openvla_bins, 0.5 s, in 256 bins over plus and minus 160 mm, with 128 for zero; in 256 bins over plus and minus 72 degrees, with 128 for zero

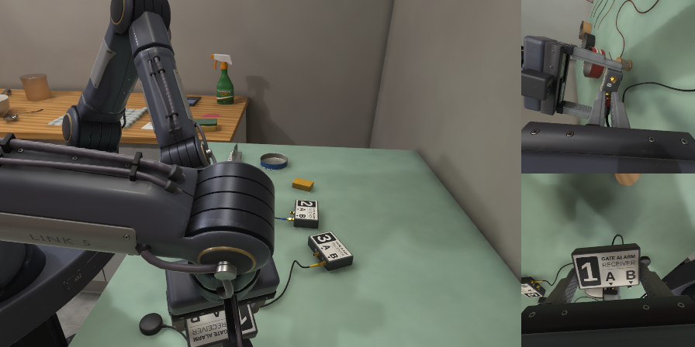R -55 176 442, -14 63 76, -95 13 -28, 84. L -68 151 465, 27 77 -58, -33 64 69, 8. Camera 467, 1 -89 -46

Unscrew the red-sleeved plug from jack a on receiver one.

128 128 128 128 128 128 168 128 127 129 100 49 187 0
